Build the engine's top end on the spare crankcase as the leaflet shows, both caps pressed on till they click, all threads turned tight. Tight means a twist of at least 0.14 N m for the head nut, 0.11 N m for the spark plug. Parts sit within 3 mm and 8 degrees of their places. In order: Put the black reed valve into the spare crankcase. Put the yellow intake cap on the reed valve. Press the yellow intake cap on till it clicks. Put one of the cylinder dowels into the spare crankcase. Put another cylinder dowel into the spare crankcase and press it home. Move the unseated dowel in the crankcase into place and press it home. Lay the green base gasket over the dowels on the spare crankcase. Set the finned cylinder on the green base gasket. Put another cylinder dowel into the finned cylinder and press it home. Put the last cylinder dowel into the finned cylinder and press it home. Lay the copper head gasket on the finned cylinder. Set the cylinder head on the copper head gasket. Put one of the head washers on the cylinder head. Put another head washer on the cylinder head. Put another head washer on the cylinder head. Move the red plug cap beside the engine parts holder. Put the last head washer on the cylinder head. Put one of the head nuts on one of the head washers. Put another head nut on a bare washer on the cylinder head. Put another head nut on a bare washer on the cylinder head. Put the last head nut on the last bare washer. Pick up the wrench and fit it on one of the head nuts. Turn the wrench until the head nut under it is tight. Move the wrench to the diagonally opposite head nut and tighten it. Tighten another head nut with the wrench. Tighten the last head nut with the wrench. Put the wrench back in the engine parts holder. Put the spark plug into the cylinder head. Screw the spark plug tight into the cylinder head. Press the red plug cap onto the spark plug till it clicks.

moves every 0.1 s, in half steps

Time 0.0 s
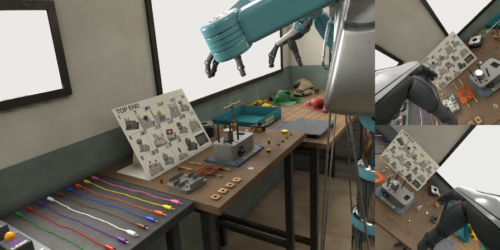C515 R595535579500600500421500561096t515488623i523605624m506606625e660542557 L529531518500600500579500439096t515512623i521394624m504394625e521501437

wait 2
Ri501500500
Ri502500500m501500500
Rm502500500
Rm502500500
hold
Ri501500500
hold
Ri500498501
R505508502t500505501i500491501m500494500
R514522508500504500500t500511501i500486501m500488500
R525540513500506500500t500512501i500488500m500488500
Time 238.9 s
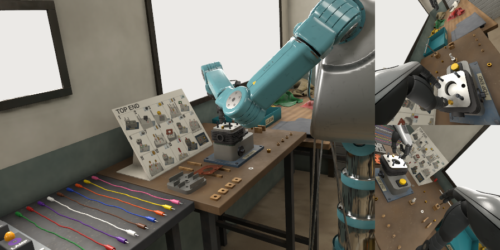C515 R598556612500600500405500532096t517479618i521615618m504615620e693511619 L526580560500600499486499401016t513476625i516433626m507457574e534549469

L500484500t502498499
Lt502498499
L500500500
hold
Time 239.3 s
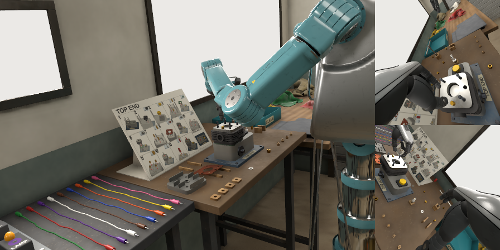C515 R598556612500600500405500532096t517479618i521615618m504615620e693511619 L526577560500600500486500401014t515474624i516433626m507457574e533549469

hold
Rt504499500i500500501m500499500
Rt501501501i499498502m500483502
Rt500504504i496494504m500448490
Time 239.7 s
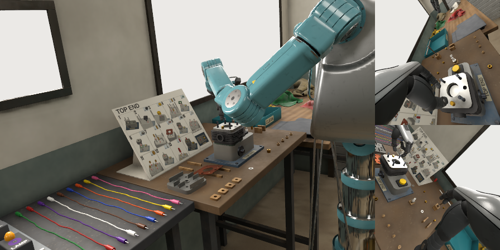C515 R598556612500600500405500532096t519479618i520614620m504604621e693511619 L526577560500600500486500401014t515474624i516433626m507457574e533549469

Rt497508505i495492504m501438470
Rt497508504i496492503m502451456
Ri498495502m502478466
Rm501493483
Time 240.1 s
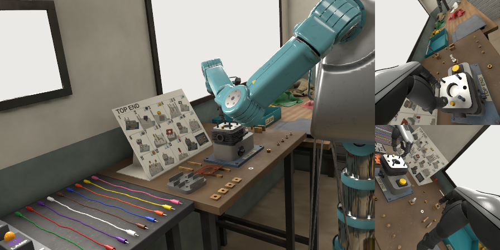C515 R598556612500600500405500532073t515487623i516606624m506545578e693511619 L526577560500600500486500401014t515474624i516433626m507457574e533549469

Rm500498494
Rm500499497
R495508507500502500500t500505502i500495502 L499492497
R490522517500510500500t500511502i500490502 L497478488
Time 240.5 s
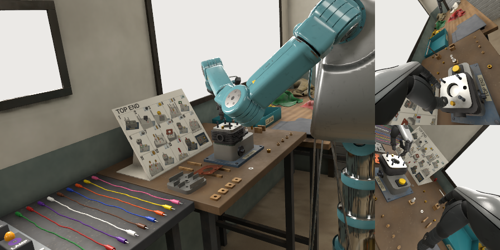C515 R597557613500600500406500533068t515490624i516603625m506543574e692512619 L526576559500600500486500401014t515474624i516433626m507457574e533549469

R482542531500518500500t500511501i500489501 L491470470
R472558544500526500500t500512500i500488500 L488470444500498500500
R465570554500532500500t500510500i500490500 L484472423500496500500
R463576560500536500500t500511500i500489500 L480468408500496500500
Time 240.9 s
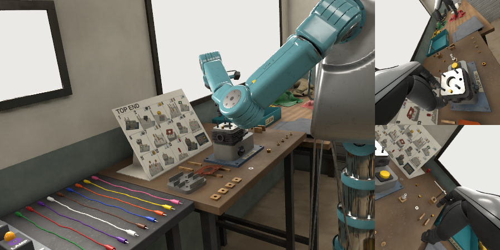C515 R591569623500600499414501551045t515505625i516587626m506543574e686520619 L523569547500600500488500401014t515474624i516433626m507457574e530547460

R463578564502538501500t500512500i500488500 L478466401498496499500
R463582564503538499500t500511500i500489500 L477464398498496499500
R461582564503538499500t500510500i500488500 L477464398499496497500
R461580564502538501500t500509500i500489500e437548485 L477466398501496498500
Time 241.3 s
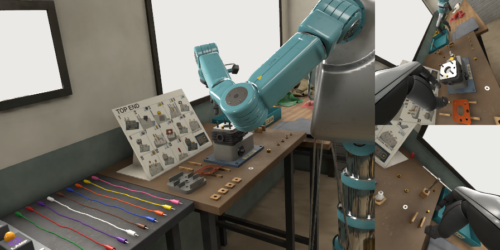C515 R583586636501600499431501572025t515518625i516573626m506543574e675532617 L518561526500600500491500400014t515474624i516433626m507457574e529543441

R460580565502538501500t500509500i500494500e433544483 L478468403500496500500
R460580565502538501500t500503499i500494499e426542480 L480470412498496499500
R462578562502536501500t502520494i503477492m500500498 L483476429498496499500
R465570559502534501500t499503500i499499500m500501500 L488482449
